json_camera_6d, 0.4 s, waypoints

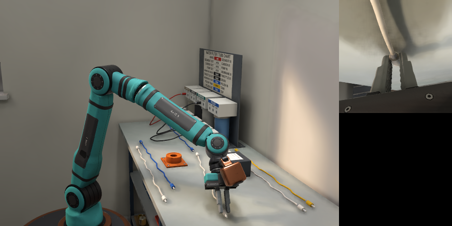R 185 326 1196, 5 91 -42, 100 -2 9, 13. Camera 623, 0 -97 -24
{"arm": {"position": [0.185, 0.326, 1.196], "rotation": [-0.077, 0.419, 0.905, 0.996, -0.016, 0.092], "gripper": 0.013}}

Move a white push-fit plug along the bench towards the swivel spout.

{"arm": {"position": [0.187, 0.332, 1.193], "rotation": [-0.076, 0.421, 0.904, 0.996, -0.018, 0.092], "gripper": 0.000}}
